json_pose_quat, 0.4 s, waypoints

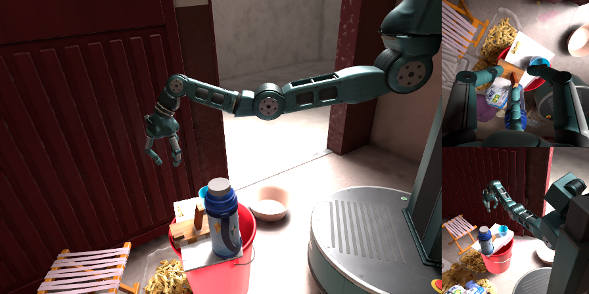R 721 151 561, -1 1 -100, -85 -52 0, 50, tips 0 -33 153, 28 16 152, -29 17 153. Camera 291 795 979, 32 -83 -46, -95 -31 -9
{"arm": {"position": [0.721, 0.151, 0.561], "rotation": [0.004, -0.872, 0.490, 0.008], "gripper": 0.050, "thumb": [0.000, -0.033, 0.153], "index": [0.028, 0.016, 0.152], "middle": [-0.029, 0.017, 0.153]}}

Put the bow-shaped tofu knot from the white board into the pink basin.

{"arm": {"position": [0.720, 0.152, 0.465], "rotation": [0.004, -0.872, 0.490, 0.007], "gripper": 0.049, "index": [0.029, 0.017, 0.153]}}
